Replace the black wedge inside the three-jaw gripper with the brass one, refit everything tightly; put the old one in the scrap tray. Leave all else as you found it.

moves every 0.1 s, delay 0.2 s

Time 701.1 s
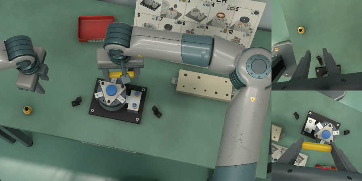C572 R491783355500600500400500494079e574715333 L426797352500600500519500598035e350719315

R487479501500531500500
R480486502500546500500
R476493504501555500500
R474497504501560500500
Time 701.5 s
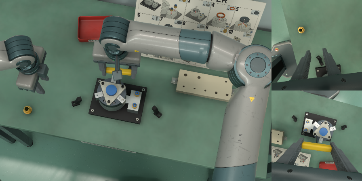C572 R489776355500600499401500516079e571710333 L426796352500600500519500598035e350719315

R473500504501560500500
R475504504501556501500e473492501
R479510503500549501500e476497502
R486517502500535501500e485502502
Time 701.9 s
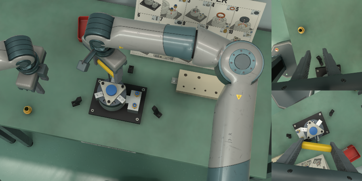C572 R480775357501600500433501575079e562705333 L426797352500600500519500598035e350719315

R493520501500520501500e492508503
R498516500e496509503
Re498507502
hold
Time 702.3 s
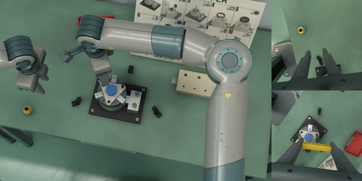C572 R475781358500600500467500594079e556705334 L426797352500600500519500598035e350719315

hold
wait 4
R501500498
R501502498
R501505498
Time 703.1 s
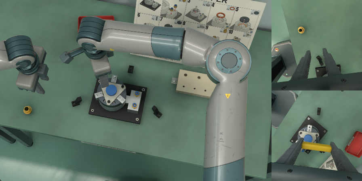C572 R475782358500600500467500595079e556706334 L426796352500600500519500598035e350719315

R501506499
R501506499
hold
hold
